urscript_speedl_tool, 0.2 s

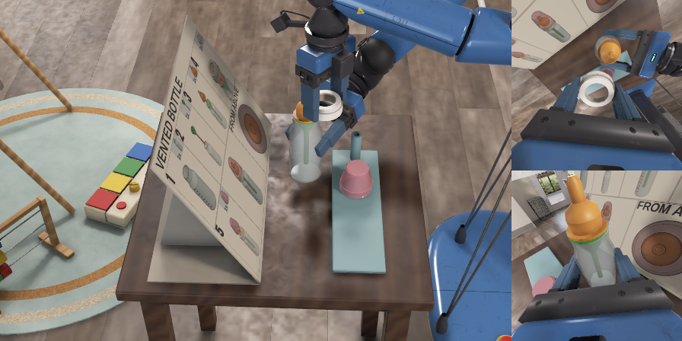R 58 930 1087, -63 34 -70, -74 0 67, 60. L 86 804 1035, 0 100 -1, 71 1 70, 59. Camera 1011, -3 68 73, 100 4 0

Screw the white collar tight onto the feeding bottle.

speedl(in_tool([0.000, 0.000, 0.000, 0.00, 0.00, 0.00]), a=5) # right
rq_move(117) # right
speedl(in_tool([0.171, 0.049, -0.031, 0.00, 0.02, -0.41]), a=5) # left
rq_move(121) # left
